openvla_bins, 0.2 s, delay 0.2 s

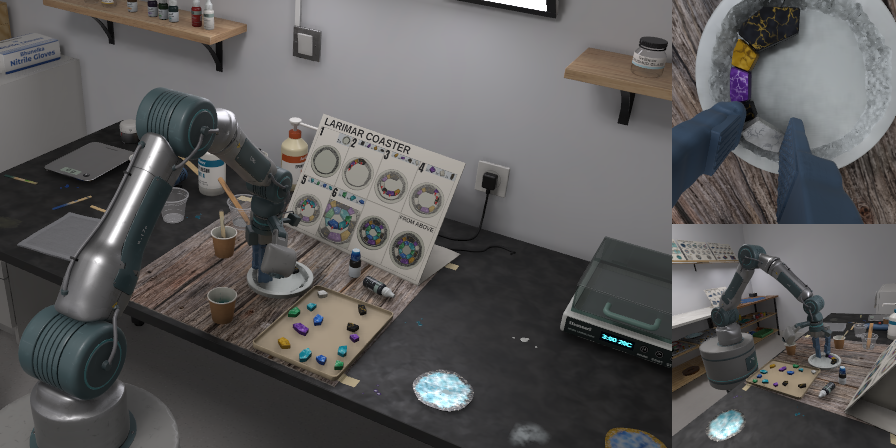R -162 117 1852, -9 83 55, 35 54 -77, 32. Base. Camera 1034, 5 -87 -49

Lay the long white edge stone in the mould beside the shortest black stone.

128 128 128 128 128 128 132 128 128 128
